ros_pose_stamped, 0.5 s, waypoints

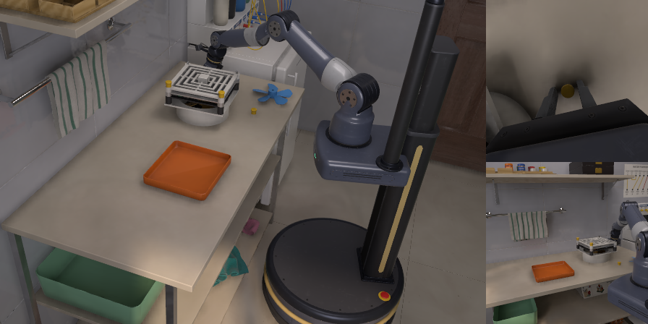R 622 -414 15, 27 -5 -96, -21 -98 -1, 40. Base. Camera 402 1614 1087, 1 -81 -58, -100 -6 7
pose: {position: {x: 0.6216, y: -0.4144, z: 0.0146}, orientation: {x: 0.985, y: -0.104, z: 0.140, w: 0.009}}
gripper: {position: 0.0397}
base: {forward: 0.0000, left: 0.0000, turn_left: 0.000}

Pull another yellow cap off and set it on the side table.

pose: {position: {x: 0.6218, y: -0.4158, z: 0.0756}, orientation: {x: 0.985, y: -0.104, z: 0.138, w: 0.008}}
gripper: {position: 0.0402}
base: {forward: 0.0000, left: -0.0001, turn_left: -0.001}
